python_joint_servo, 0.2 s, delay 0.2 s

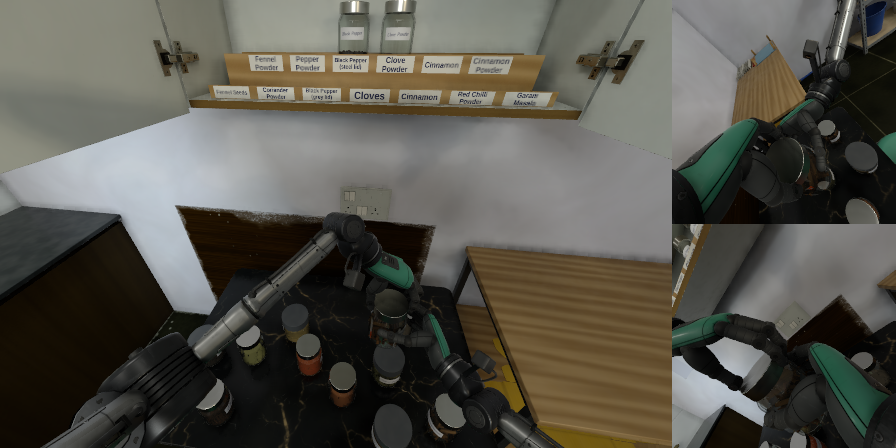R joints -9 43 -32 103 54 17 65, 436 -121 1027, 43 90 -8, 90 -43 1, 74, tips 15 2 125, 21 91 125, 4 91 125, -12 90 122, -28 89 109. L joints 44 3 -47 79 60 -81 -42, 435 -118 1067, 0 0 -100, 4 100 0, 65, tips 15 -7 125, 21 -88 125, 4 -88 126, -12 -81 121, -27 -84 110. Torso joints 454. Base. Head 0 36. Camera 90 -1 1529, 81 0 -58, 0 -100 0
right.servo_j([-0.164, 0.757, -0.558, 1.803, 0.940, 0.295, 1.137])
right.gripper.move(0.074)
right.move_thumb(0.015, 0.002, 0.125)
right.move_index(0.021, 0.091, 0.125)
right.move_middle(0.004, 0.091, 0.125)
right.move_ring(-0.012, 0.090, 0.122)
right.move_little(-0.028, 0.089, 0.109)
left.servo_j([0.772, 0.049, -0.818, 1.387, 1.039, -1.410, -0.735])
left.gripper.move(0.065)
left.move_thumb(0.015, -0.007, 0.125)
left.move_index(0.021, -0.088, 0.125)
left.move_middle(0.004, -0.088, 0.126)
left.move_ring(-0.012, -0.081, 0.121)
left.move_little(-0.027, -0.084, 0.110)
torso.move(0.454)
base.move(0.000, 0.000, 0.000)
head.move(-0.001, 0.620)

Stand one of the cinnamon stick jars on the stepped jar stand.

right.servo_j([-0.162, 0.760, -0.559, 1.802, 0.941, 0.294, 1.139])
right.gripper.move(0.059)
right.move_thumb(0.017, 0.048, 0.117)
right.move_index(0.020, 0.064, 0.123)
right.move_middle(0.004, 0.078, 0.123)
right.move_ring(-0.012, 0.082, 0.122)
left.servo_j([0.773, 0.050, -0.818, 1.390, 1.041, -1.416, -0.734])
left.gripper.move(0.051)
left.move_thumb(0.017, -0.052, 0.114)
left.move_index(0.020, -0.059, 0.121)
left.move_middle(0.005, -0.069, 0.122)
left.move_ring(-0.013, -0.078, 0.121)
base.move(-0.001, 0.010, 0.251)
